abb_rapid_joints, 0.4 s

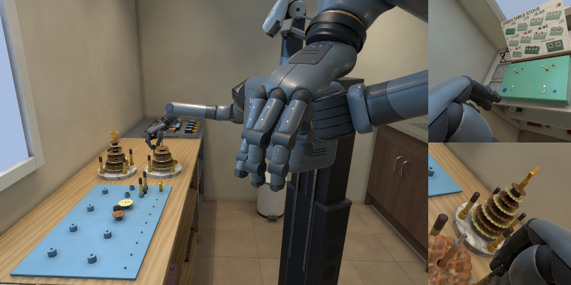R joints -34 56 41 86 82 -55 -30, 314 -734 118, 7 -2 -100, 98 -18 8, 5, tips 17 36 123, 25 59 124, 6 55 125, -13 41 60. L joints 80 139 -62 114 -71 72 -160, 393 441 476, 0 0 -100, -94 -34 0, 96, tips 17 13 122, 29 -106 123, 6 -107 125, -18 -107 121. Torso joints 740. Base. Camera 599 706 596, -38 -87 -30, -92 40 1
T_ROB_R: MoveAbsJ [-33.5,55.6,40.7,86.3,82.2,-55.1,-29.6], vmax, fine, tool0;
T_ROB_R: g_MoveTo 4.7;
T_ROB_R: Set_thumb [16.9,35.7,123.5];
T_ROB_R: Set_index [24.6,58.9,124.3];
T_ROB_R: Set_middle [5.6,54.9,124.5];
T_ROB_R: Set_ring [-13.3,41.1,60.2];
T_ROB_L: MoveAbsJ [80.2,139.3,-61.8,113.8,-71.4,71.6,-160.0], vmax, fine, tool0;
T_ROB_L: g_MoveTo 96.0;
T_ROB_L: Set_thumb [16.9,12.6,122.0];
T_ROB_L: Set_index [29.1,-106.0,123.5];
T_ROB_L: Set_middle [5.6,-106.9,124.6];
T_ROB_L: Set_ring [-18.0,-107.0,121.0];
Set_torso [739.9];
Set_base [0.0,0.0,0.0];

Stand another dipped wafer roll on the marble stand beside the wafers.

T_ROB_R: MoveAbsJ [-32.4,54.9,39.2,85.1,81.8,-54.1,-30.7], vmax, fine, tool0;
T_ROB_R: g_MoveTo 0.0;
T_ROB_R: Set_thumb [17.7,40.8,121.6];
T_ROB_R: Set_index [24.6,56.2,123.4];
T_ROB_R: Set_middle [5.6,53.4,123.3];
T_ROB_R: Set_ring [-13.2,40.6,60.8];
Set_base [-0.1,0.0,0.0];
